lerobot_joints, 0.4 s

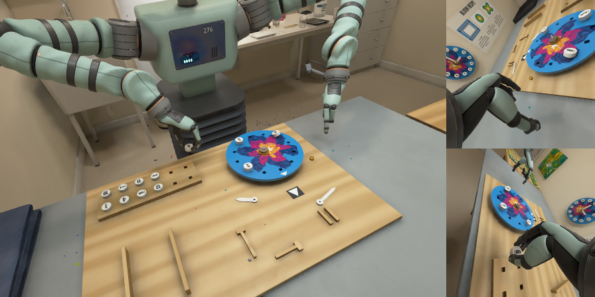R joints 103 83 -108 141 62 -39 59, 385 -156 91, 0 -1 -100, 65 76 -1, 17, tips 13 24 104, 18 52 105, 3 54 105. L joints 104 85 -113 121 79 -27 35, 480 236 79, 0 0 -100, -77 64 0, 48, tips 13 2 103, 12 -80 105, 5 -37 62. Torso joints 200. Base. Camera 914 -239 480, -74 25 -62, 40 91 -10
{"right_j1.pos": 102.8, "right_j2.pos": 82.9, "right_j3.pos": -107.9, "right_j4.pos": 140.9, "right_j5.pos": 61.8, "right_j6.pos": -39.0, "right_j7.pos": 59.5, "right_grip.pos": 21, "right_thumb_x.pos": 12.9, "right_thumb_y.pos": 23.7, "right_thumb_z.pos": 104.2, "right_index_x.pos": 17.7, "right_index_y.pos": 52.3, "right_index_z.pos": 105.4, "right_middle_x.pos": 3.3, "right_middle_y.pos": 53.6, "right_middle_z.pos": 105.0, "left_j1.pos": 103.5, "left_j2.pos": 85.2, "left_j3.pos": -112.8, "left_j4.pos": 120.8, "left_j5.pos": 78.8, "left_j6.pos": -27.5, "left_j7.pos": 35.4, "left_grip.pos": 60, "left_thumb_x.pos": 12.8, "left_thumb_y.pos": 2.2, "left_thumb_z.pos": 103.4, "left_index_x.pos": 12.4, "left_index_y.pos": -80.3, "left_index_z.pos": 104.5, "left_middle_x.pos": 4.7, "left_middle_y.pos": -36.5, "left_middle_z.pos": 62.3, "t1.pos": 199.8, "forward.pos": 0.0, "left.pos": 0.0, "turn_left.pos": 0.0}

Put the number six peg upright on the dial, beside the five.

{"right_j1.pos": 104.1, "right_j2.pos": 58.4, "right_j3.pos": -100.4, "right_j4.pos": 137.7, "right_j5.pos": 59.2, "right_j6.pos": -55.5, "right_j7.pos": 87.6, "right_grip.pos": 2, "right_thumb_x.pos": 13.9, "right_thumb_y.pos": 38.7, "right_thumb_z.pos": 99.2, "right_index_x.pos": 16.8, "right_index_y.pos": 43.3, "right_index_z.pos": 101.4, "right_middle_x.pos": 4.0, "right_middle_y.pos": 47.6, "right_middle_z.pos": 103.0, "left_j1.pos": 103.8, "left_j2.pos": 85.5, "left_j3.pos": -112.8, "left_j4.pos": 121.1, "left_j5.pos": 78.9, "left_j6.pos": -27.6, "left_j7.pos": 35.4, "left_grip.pos": 59, "left_thumb_x.pos": 13.0, "left_thumb_y.pos": 2.2, "left_thumb_z.pos": 103.8, "left_index_x.pos": 12.9, "left_index_y.pos": -80.4, "left_index_z.pos": 104.6, "left_middle_x.pos": 4.7, "left_middle_y.pos": -36.5, "left_middle_z.pos": 62.2, "t1.pos": 199.0, "forward.pos": 0.0, "left.pos": 0.0, "turn_left.pos": 0.0}
